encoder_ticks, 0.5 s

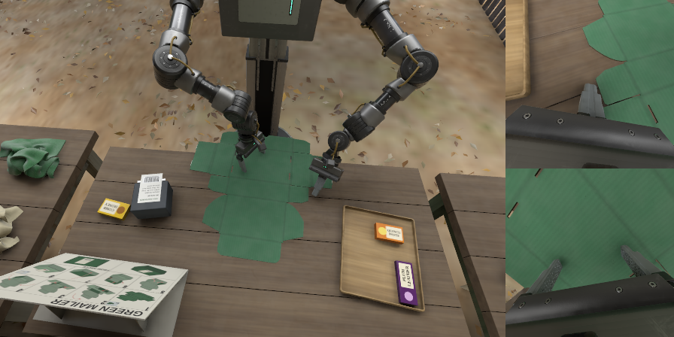R joints 74 8 -108 86 -57 -19 -71, 496 -17 821, 12 17 -98, 82 -57 0, 110. L joints 69 39 -116 90 -4 -29 -94, 625 229 825, 64 -28 -72, -51 -85 -12, 0. Torso joints 814. Base. Camera 1091 24 1690, -54 -4 -84, -9 100 1
2891,2136,822,3024,1397,1837,1241,110,2835,2497,731,3069,1997,1722,983,0,814,0,0,2048

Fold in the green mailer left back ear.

2871,2131,812,2988,1421,1839,1211,110,2834,2494,731,3061,1995,1728,986,0,814,0,0,2048
